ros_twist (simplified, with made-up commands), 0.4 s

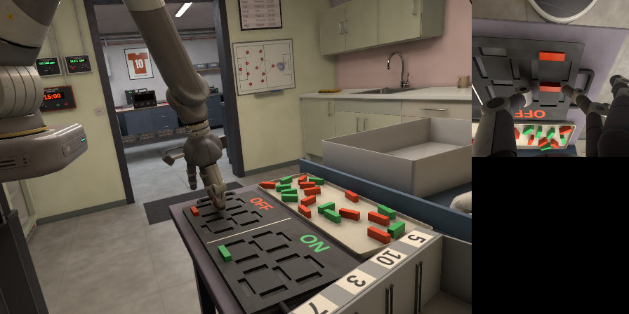R 480 -7 46, 12 5 -99, -17 99 3, 46, tips 0 -36 176, 30 113 166, 0 33 179, -30 114 165. Camera 398 -765 337, 19 95 -24, 97 -22 -11

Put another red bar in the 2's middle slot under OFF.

twist: {linear: {x: 0.009, y: 0.001, z: 0.031}, angular: {x: -0.04, y: 0.24, z: 0.00}}
gripper: {position: 0.023}
thumb: {thumb_x: 0.000, thumb_y: 0.012, thumb_z: -0.002}
index: {index_x: 0.000, index_y: -0.013, index_z: 0.013}
middle: {middle_x: 0.000, middle_y: -0.020, middle_z: -0.002}
ring: {ring_x: 0.000, ring_y: -0.016, ring_z: 0.013}
